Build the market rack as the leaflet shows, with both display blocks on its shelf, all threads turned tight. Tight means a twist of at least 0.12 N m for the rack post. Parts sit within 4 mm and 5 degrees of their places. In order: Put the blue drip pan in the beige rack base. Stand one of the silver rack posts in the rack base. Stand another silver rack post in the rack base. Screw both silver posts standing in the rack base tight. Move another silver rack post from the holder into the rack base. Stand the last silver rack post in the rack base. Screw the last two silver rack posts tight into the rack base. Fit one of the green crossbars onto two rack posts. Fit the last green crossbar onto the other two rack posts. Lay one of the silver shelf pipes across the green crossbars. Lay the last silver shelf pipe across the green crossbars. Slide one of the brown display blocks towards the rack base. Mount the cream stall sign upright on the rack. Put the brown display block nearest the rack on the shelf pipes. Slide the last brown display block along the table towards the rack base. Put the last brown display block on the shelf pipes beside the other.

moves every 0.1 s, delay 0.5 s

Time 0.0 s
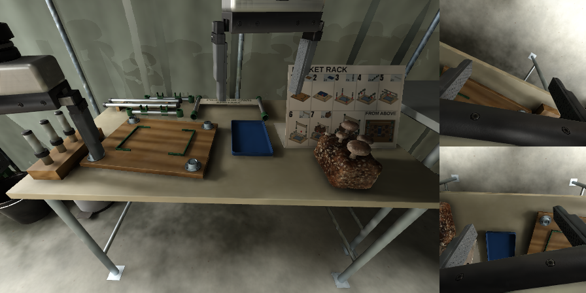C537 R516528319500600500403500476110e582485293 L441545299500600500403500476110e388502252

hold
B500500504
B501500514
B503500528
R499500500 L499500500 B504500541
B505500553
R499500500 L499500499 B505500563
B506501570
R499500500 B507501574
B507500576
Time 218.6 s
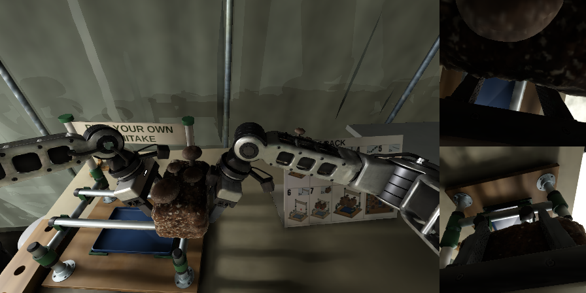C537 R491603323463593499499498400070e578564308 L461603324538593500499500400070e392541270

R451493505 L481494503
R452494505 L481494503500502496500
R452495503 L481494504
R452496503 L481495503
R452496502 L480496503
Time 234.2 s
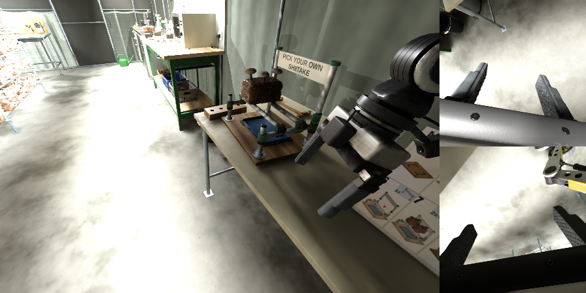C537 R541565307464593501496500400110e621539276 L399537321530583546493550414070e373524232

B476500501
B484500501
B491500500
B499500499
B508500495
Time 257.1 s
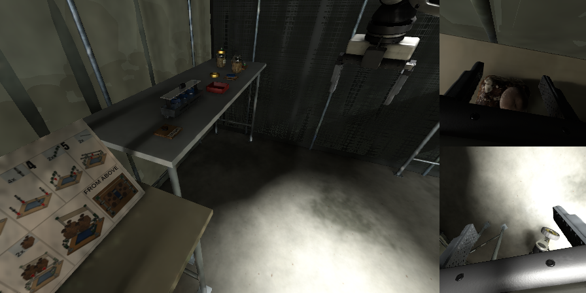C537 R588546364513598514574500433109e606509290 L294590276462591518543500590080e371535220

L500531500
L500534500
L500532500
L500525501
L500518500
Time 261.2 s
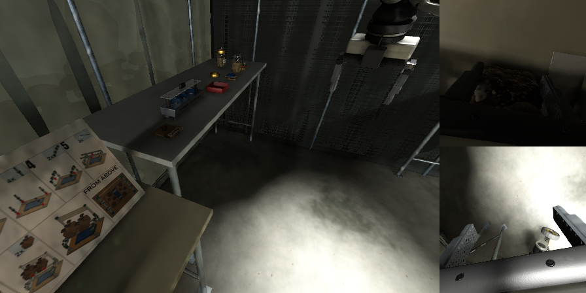C537 R588545364513598514574500433109e606508291 L356611251484598508543500590081e382532181

L527501488498500495500
L526501488497500496500
L522501490497500496500
L519501492498500496500
L512501495
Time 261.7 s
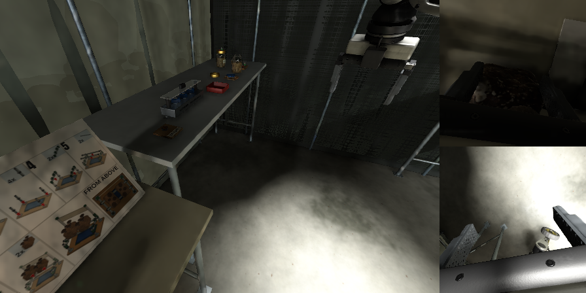C537 R588546364513598514574500433109e607509290 L368612246489599506543500590081e385531176

hold
L503500498
hold
hold
L499493500499500499500
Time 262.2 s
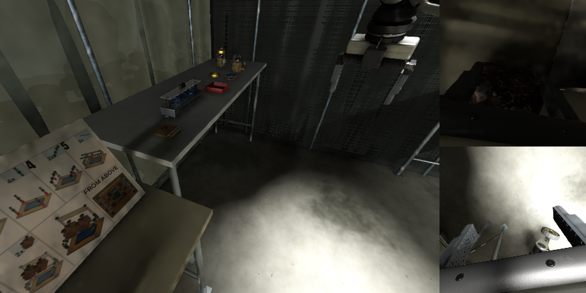C537 R588546364513598514574500433109e607508290 L378612242494600503543500590081e387530173

L497485501
L496474502499500499500
L497466502499500499490e504503495
L498459501
L500455501
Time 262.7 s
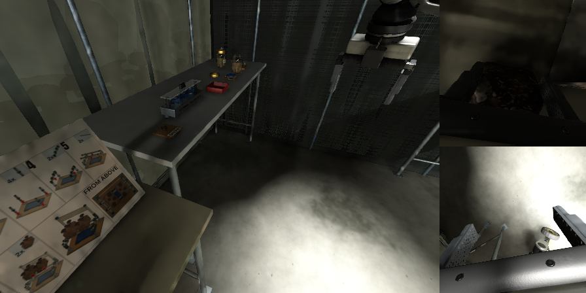C537 R588546364513598514574500433109e606508290 L378611242495600502543500590080e387530173

L502451501
L503449501e499503501
L503454501e496505505
L503463501
L502479501
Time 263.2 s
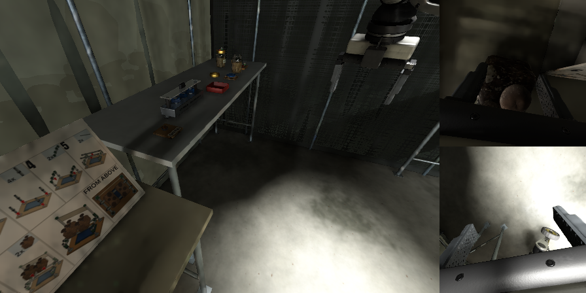C537 R588546364513598514574500433109e606508291 L377592243496600502543500590070e389530171

L501493501
hold
hold
hold
hold
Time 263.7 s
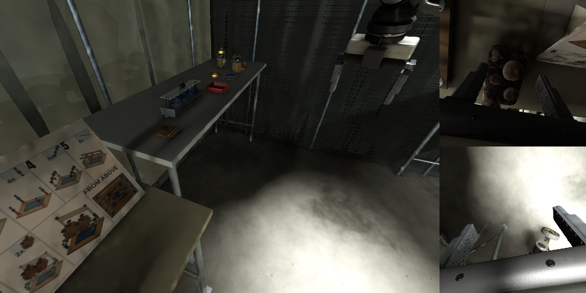C537 R588546364513598514574500433109e606508291 L378571243496600502543500590070e388531172

hold
L499501500
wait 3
B499500503
B495500512
B489500525
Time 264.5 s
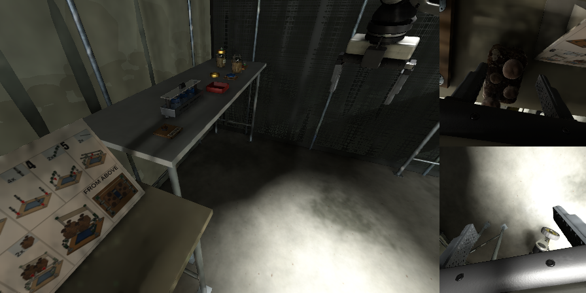C537 R588546364513598514574500433109e606508291 L378571243496600501543500590070e387531172

R499499499 B482499539
R499499500 B477499550
R499500500 L500499498 B473499560
R499500500 B470498567
L500500499 B468498573
R500500500 B467498576
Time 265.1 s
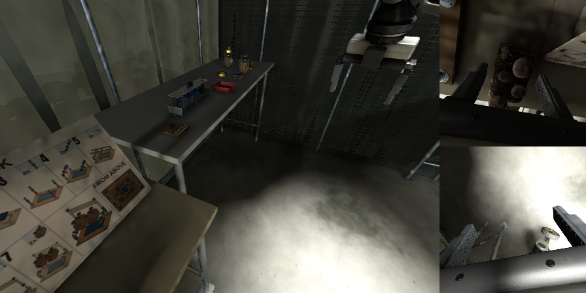C537 R588546364513598514574500433109e606508290 L378571243496600501543501590070e388531172

B466498577
B467497574
B469497570
R501500500 B472498563
B476499554
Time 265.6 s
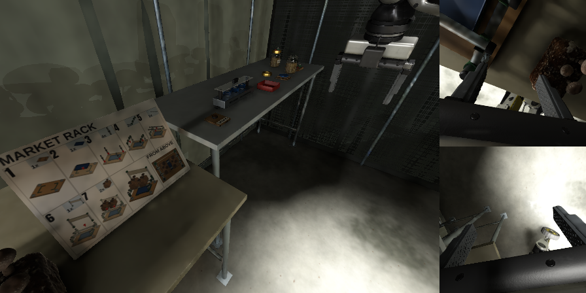C537 R587546364513598514574499433109e606508291 L378571243496600501543500590070e388531172

B481499543
R501501500 L500500501 B486500532
B492500518
R501500500 L500500502 B499500508
R501500500 B507500511
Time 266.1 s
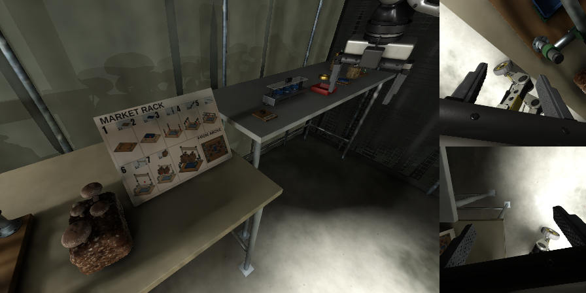C537 R587545364513598514574499433109e606508291 L378571243496600502543500590070e388531172

R501501501 B516500525
L499501500 B525501541
R498500502 B533502553
B539502563
R498500501 L500500500 B543503570
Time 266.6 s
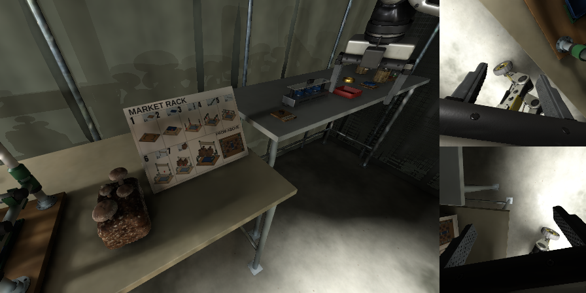C537 R588546364513598514574500433109e606509291 L378571243496600502543500590070e387531173

L500500499 B545503573
B544503573
B542503570
B538503563
B532502553
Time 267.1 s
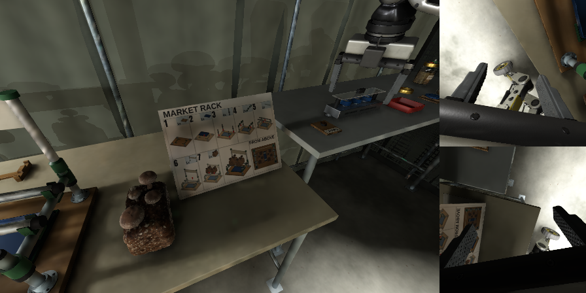C537 R588546364513598514574500433109e606508291 L378571243496600501543500590070e387531172

L500500500 B525501541
B516500527
R502500499 B507500512
R502500498 L501500501
R502499498
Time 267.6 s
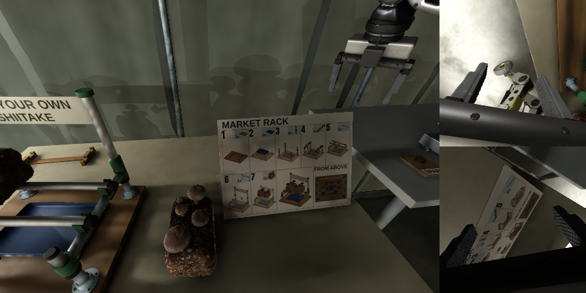C537 R588546364513598514574499433109e606508291 L378571243496600501543500590070e388531171

hold
hold
hold
R488507490498504502460 L506505513503509500500
R475514480496508504500 L512510528506519500500
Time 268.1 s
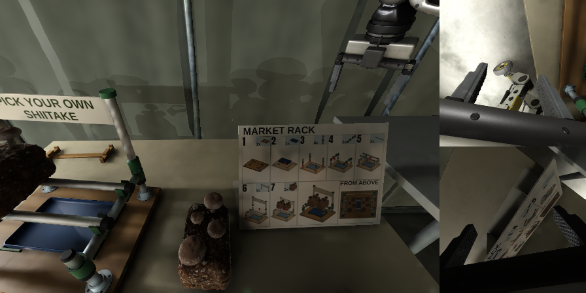C537 R588546364513598514574500433109e606509291 L378571243496600501543500590070e387531173

R464520473495511506500 L518514540509527500500
R458523468494513507500 L524515545510531499500
R455524465494514508500e503503498 L530513547511534498500
R453525465494514508500 L534512547510535497500
R453525465494514509500 L538510545509535497500
R453525466494514510500 L541508543509535496500
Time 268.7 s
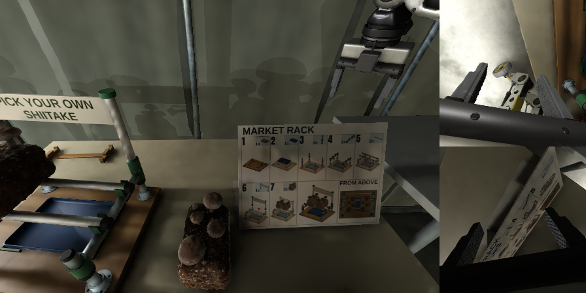C537 R581549358510599510569500428069e608510290 L382574251497600508559496581070e384532177

R453525466495514510500e500504502 L544506540508535496500
R453525466496514510500e499504503 L547504537506535497500
R453526467496514510500e498503504 L549502534506535497500
R453527468497514510500 L551501531506535498500
R453528468497515510500 L553501528505535499500e500503559
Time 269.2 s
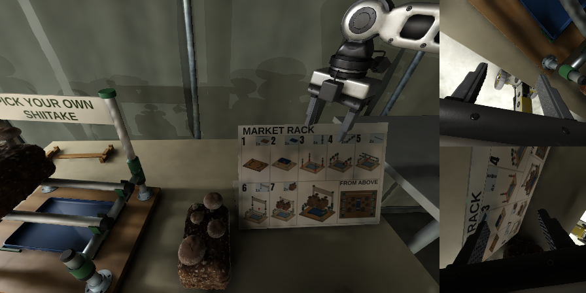C537 R557562340497600498548500413069e609513290 L399581276512597523594482528070e375533195

R454529469498515511500 L554500525505535500500
R457532471499514511500 L555500522506535500500
R460533473499513511500 L556501519507536500500
R467532479500512509500e484506517 L557503517508535501500
R476528485500510508500e486506514 L556507514509535501500
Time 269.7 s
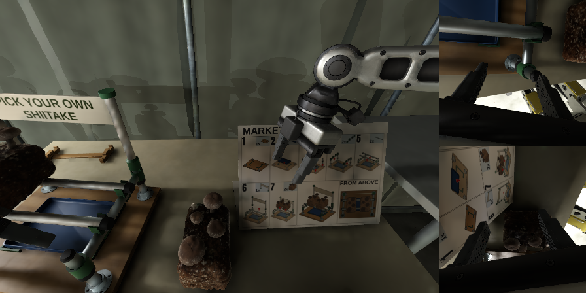C537 R532576322479598495524500403069e607515293 L425582294531593519590477463070e372536225

R487517492 L553514510509534500500
R496506497 L548521507509533499500
L536526504509529499500
L523527502507523498500
L511517501504513499500
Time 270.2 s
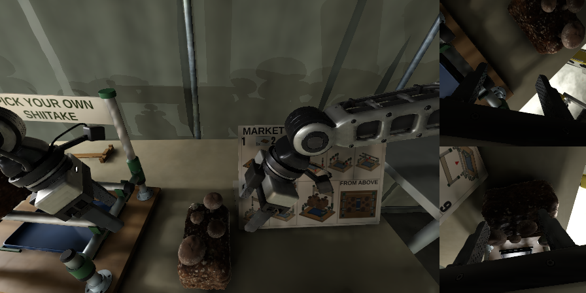C537 R512593308462593500500500400069e600519301 L455583305538592506548486413070e382539256

L503506500
hold
hold
hold
hold
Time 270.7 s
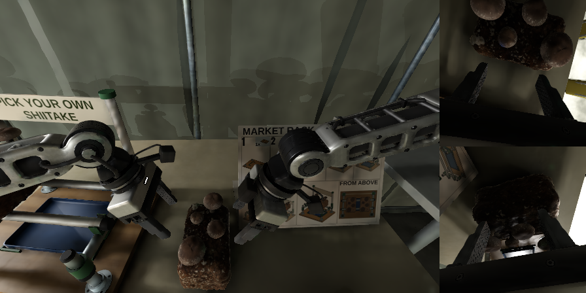C537 R510596307460591501497500400069e599519302 L475595308541591499498499400070e392546269

R500508499e500508502 L499508500
R500517499e502517503 L499517499500499499500
R500527500 L499526499e500511497
R499532500500500501500 L499532499e501510498
R499536499 L500537500e503515498
R500538499e496529505 L500539500e504518498
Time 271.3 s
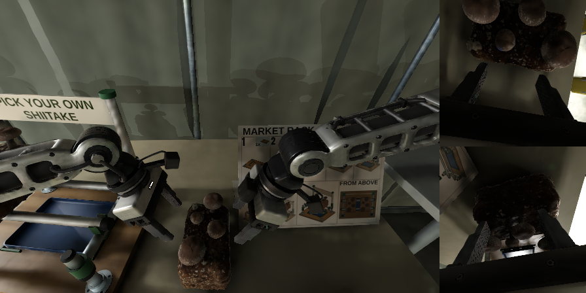C537 R510596307459591501497500400069e599520302 L475596308540591499497500400070e392547269

R501538500e497531504 L500537500e502510499
R501535500 L501534500e505515499
R499528500 L501528500
R498521500 L502522500
R495512500 L505513500
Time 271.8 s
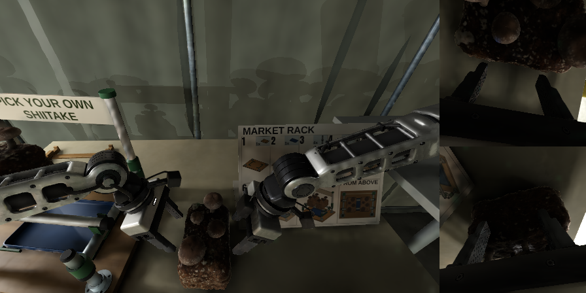C537 R510612306459591501497500400069e597532305 L475612307541591499498500400070e393554267

R492505500 L508505500
R490501501 L510501500
R489500501 L510500500
R487497500500500501500 L513498499
R486494500 L514495499
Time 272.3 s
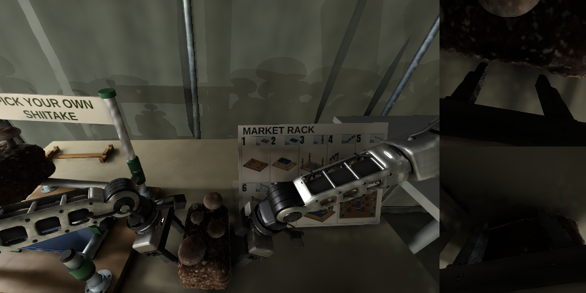C537 R509627306459591501497500400069e594541307 L475627307541591499498500400070e396560268

L515493499
hold
hold
R487489500 L515487499
R487482500 L515480499
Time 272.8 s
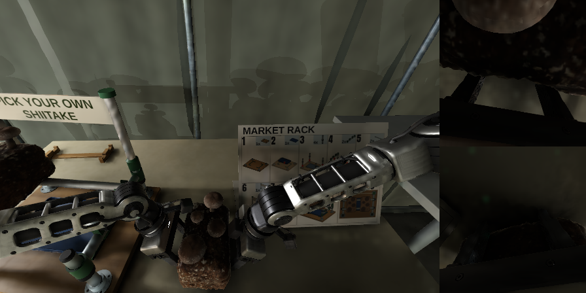C537 R507629306462592501497499400069e590542309 L477629307538592499498500400070e398561269

R488475500 L516474498
R488471499 L516470497
R488466496 L516465495
R486463494e500482500 L514462493e501494502
R483462493501500504500e496482502 L511461491500501495500e494485500
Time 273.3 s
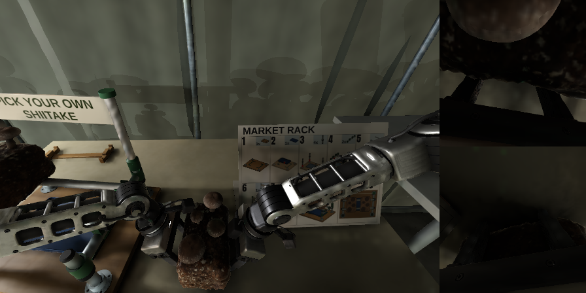C537 R507628306462593501496499400069e590541309 L477628307537593499498500400070e398560270

R478463493e490482505 L506462491
R472465495501500504500e485485508 L500464493500501495500
R467466498e479487510 L495466496
R464469500500500504500e475486511 L492469498500501494500
R462471503 L489470501
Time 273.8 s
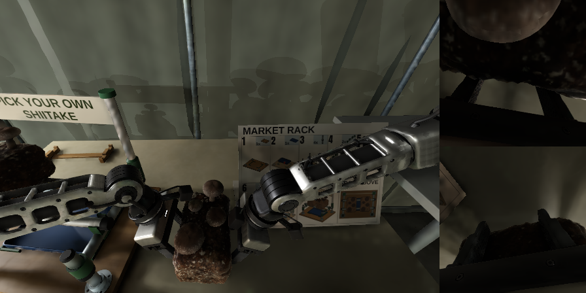C537 R506613304462593501496499400069e593532308 L477614306537593499498500400070e395553269

R460473504501500504500 L487473502500501495500
R459475506 L486474504
R458477507501500504500 L485476504
R457478508 L484477505501501495500
R457479509501501505500 L484478506
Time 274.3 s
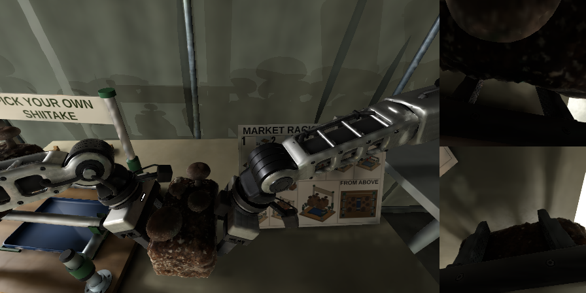C537 R497598303462593501495499400069e584524312 L467598304538593498496499400070e387545263

R457480509 L484479506500502495500
R457481510501501504500e466491504 L484481507
R456482510 L483482508
R456483510501501504500 L482483508
R456485511 L482484509500502495500
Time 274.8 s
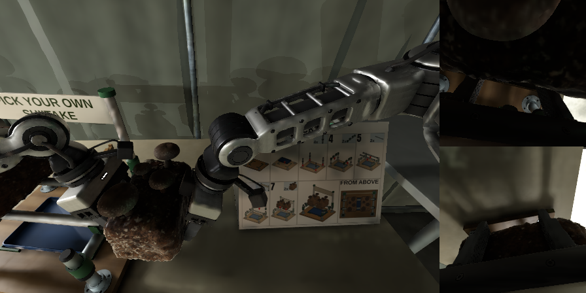C537 R481588306463593501495499400070e570519316 L452588308537593498496500400070e381541255

R456486512 L482485510
R456488512501501504500 L482487510
R457493511 L483492509501502496500
R459498511501502504500 L485498509
R465504509e471505496 L491504507
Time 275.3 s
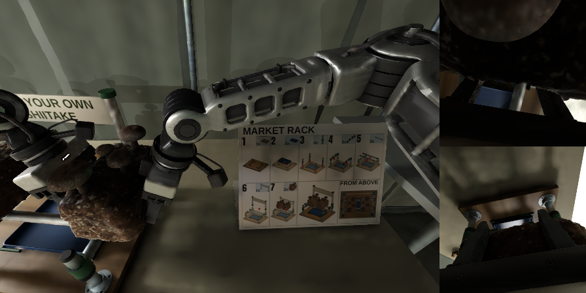C537 R464581311462593502494499400070e554518317 L435582313538593497495499400070e379538251

R472507507 L498507505500502495500
R481504504 L507503502
L513498500
hold
R489495501
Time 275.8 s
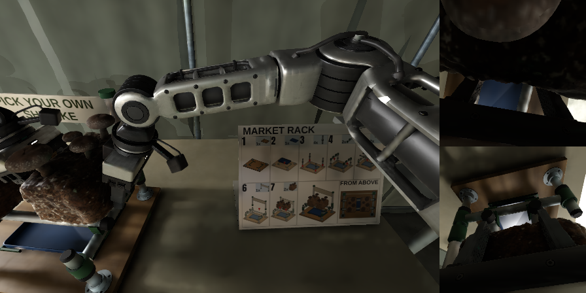C537 R447581316462593502493499400070e539520316 L418581319537593497494499400070e379538251

hold
hold
hold
R490498500501502504500 L516497498500503496500
R490502499501503504500 L516501499500504496500
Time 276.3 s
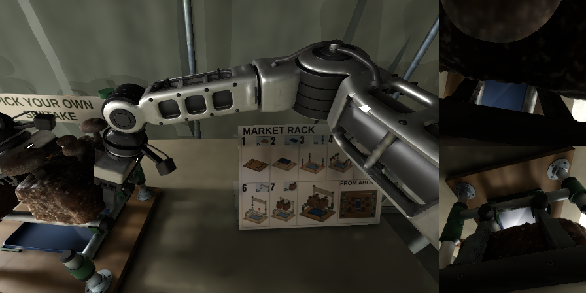C537 R445583317462592502493499400070e537522316 L415583320538593497494499400070e379539251

R490505499501503504500 L516504499500504496500
R490506500501503504500 L516506498
R490507500 L516507498500503496500
R490507501 L516506498
R489505501 L515505498
R489503501 L515504498
